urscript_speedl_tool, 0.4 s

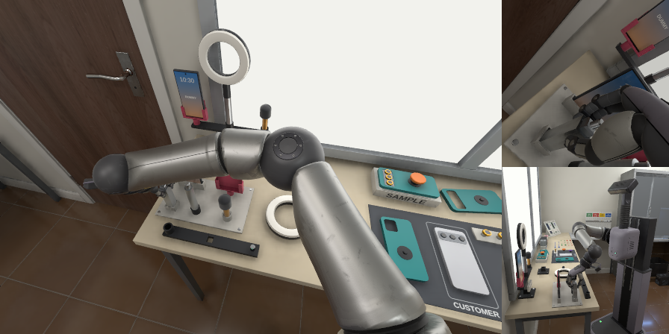R -219 474 348, 0 100 0, 23 0 97, 15, tips 13 26 104, 20 54 105, 5 54 105, -9 34 53. Base. Head -10 48. Camera 1360, 0 74 67, 100 0 0

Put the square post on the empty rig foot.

speedl(in_tool([-0.004, 0.002, -0.132, 0.00, 0.00, 0.00]), a=5)
rq_move(252)
set_thumb([0.000, 0.000, 0.000])
set_index([0.000, 0.000, 0.000])
set_middle([0.000, 0.000, 0.000])
set_ring([0.000, 0.000, -0.004])
set_base([0.000, 0.000, 0.000])
set_head([0.00, 0.00])
